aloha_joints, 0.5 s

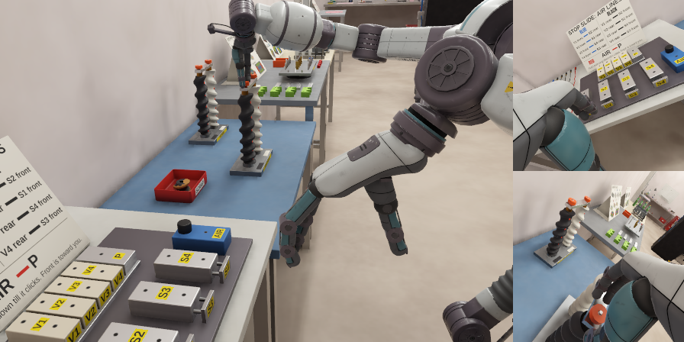R joints 100 68 -57 87 44 -115 97, 711 -673 343, -1 0 -100, -7 -100 0, 51, tips 21 23 153, 34 93 154, 9 96 155. L joints 80 87 -42 140 66 -75 54, 543 345 329, 0 0 -100, -100 0 0, 119, tips 22 14 152, 30 -130 154, 6 -130 154. Torso joints 421. Base. Camera 650 850 664, 2 -92 -40, -100 0 -4
[1.394, 1.522, -0.738, 2.435, 1.158, -1.303, 0.942, 1.00, 0.022, 0.014, 0.152, 0.030, -0.130, 0.154, 0.006, -0.130, 0.154, 1.745, 1.182, -0.992, 1.524, 0.763, -2.008, 1.688, 0.43, 0.021, 0.023, 0.153, 0.034, 0.093, 0.154, 0.009, 0.096, 0.155, 0.421, 0.000, 0.000, 0.000]

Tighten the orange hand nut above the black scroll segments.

[1.393, 1.522, -0.739, 2.435, 1.157, -1.302, 0.942, 1.00, 0.022, 0.014, 0.152, 0.030, -0.130, 0.154, 0.006, -0.130, 0.154, 1.704, 1.334, -0.991, 1.655, 0.877, -1.640, 1.261, 0.42, 0.022, 0.023, 0.153, 0.034, 0.093, 0.154, 0.009, 0.094, 0.154, 0.421, 0.000, 0.000, 0.000]
